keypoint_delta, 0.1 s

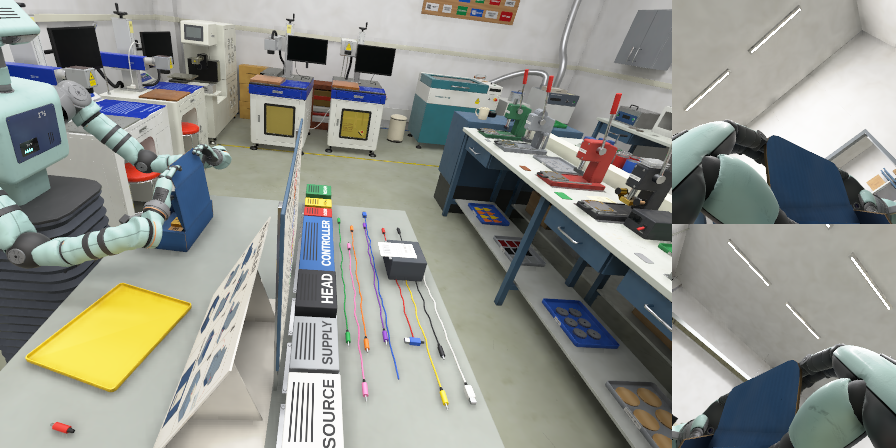R -426 466 937, 2 26 97, 14 -96 25, 76, tips 15 -4 105, 17 84 105, 3 84 105. L -417 467 1104, -8 26 -96, -11 96 27, 76, tips 15 5 104, 17 -84 105, 3 -84 105. Base. Camera 1538, 5 51 86, 99 -11 0

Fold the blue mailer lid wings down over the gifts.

R492489510513517485490529501t495501500i501498501m500500500 L490488492515508512491541504t496497500i501501500m501500499
